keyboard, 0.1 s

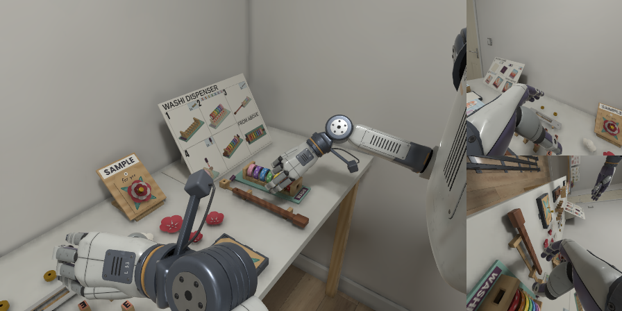R 113 520 750, -52 75 41, -62 0 -79, 55, tips 15 14 125, 24 84 126, 6 85 125, -10 40 65, -22 39 59. L -191 343 340, -34 61 72, 94 30 18, 96, tips 15 12 123, 21 -106 124, 4 -106 125, -13 -107 122, -28 -104 102. Base. Camera 597, -2 50 87, 100 3 0

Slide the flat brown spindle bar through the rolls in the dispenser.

R> d11 s22 k1 l1 x2 little -1 0 1
